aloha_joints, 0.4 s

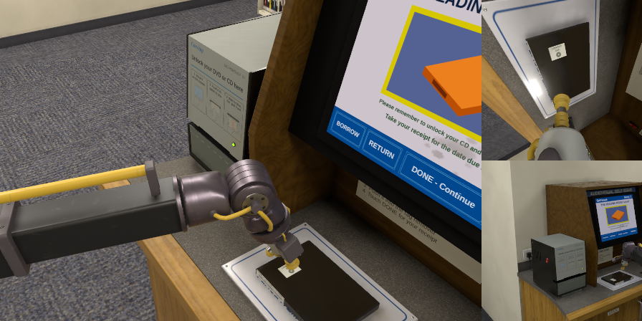R joints 67 95 154 197 0 -71 68, 397 -836 107, 15 -37 -92, 67 -64 37, 40. Torso joints 590. Camera -150 -844 711, 80 14 -59, 18 -98 0
[1.178, 1.657, 0.154, 0.197, 0.001, -1.246, 1.183, 1.00, 0.590]

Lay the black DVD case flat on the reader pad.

[1.178, 1.683, 0.111, 0.154, -0.002, -0.965, 1.183, 1.00, 0.590]
